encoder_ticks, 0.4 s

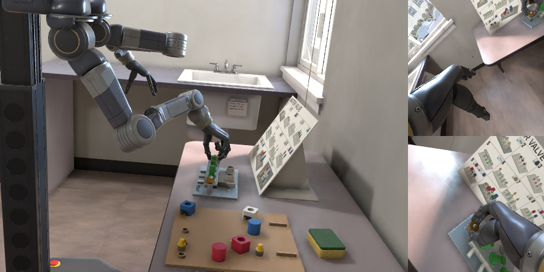R joints 4 37 -59 76 8 -68 42, 531 43 61, 0 0 -100, 97 24 -1, 22, tips 15 29 123, 24 66 125, 6 66 124, -10 40 64, -21 39 57. L joints 17 83 99 123 -54 -114 -136, 244 438 205, 0 0 -100, -100 0 0, 96, tips 15 12 123, 21 -106 124, 4 -106 125, -13 -107 122, -28 -104 102. Torso joints 576. Base. Camera 305 -1387 556, 12 95 -28, 99 -10 8
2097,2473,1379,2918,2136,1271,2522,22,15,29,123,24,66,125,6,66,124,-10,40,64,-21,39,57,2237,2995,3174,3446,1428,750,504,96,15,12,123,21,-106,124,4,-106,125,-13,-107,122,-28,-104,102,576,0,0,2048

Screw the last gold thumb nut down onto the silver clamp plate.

1861,2550,1494,2740,1988,1003,3039,6,18,52,116,23,54,122,6,55,120,-10,40,60,-20,39,55,2236,2995,3175,3445,1429,751,505,96,15,12,123,21,-106,124,4,-106,125,-13,-107,122,-28,-104,102,577,0,0,2048
